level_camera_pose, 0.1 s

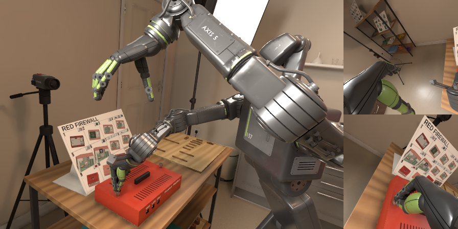R -143 460 665, 1 100 0, -74 0 68, 0, tips 16 45 123, 24 51 126, 6 49 124, -10 43 56, -22 42 51. L -97 91 484, 0 100 0, 97 0 24, 96, tips 15 12 123, 21 -106 124, 4 -106 125, -13 -107 122, -28 -104 102. Base. Camera 568, 3 25 97, 99 -11 0
R464615416501600500426500568000t500500500i500500500m500500500r500500500l500500500 L476523371500600500597500524096t500500500i500500500m500500500r500500500l500500500 B500500500

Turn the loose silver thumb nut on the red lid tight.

R465615417500600500403500525000t500508497i498494497m500497498 L476522371500600500597500523096
